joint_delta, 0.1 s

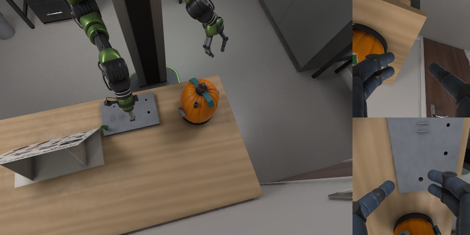R joints -15 -4 102 -9 -63 -165, 478 -131 166, -7 -1 -100, -100 -2 7, 47, tips 0 -33 145, 12 31 146, -12 32 146. L joints 7 -44 127 -48 -67 -59, 272 330 192, 49 12 -86, -25 97 0, 48, tips 0 34 146, 12 -32 146, -12 -32 147. Torso joints 819. Base. Camera 851 -19 959, -35 9 -93, 23 97 1

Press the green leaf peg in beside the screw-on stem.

R506499501506502494499t500500500i500500500m500500500 L477499502494482516501t500500500i500500500m500500500 B500484500
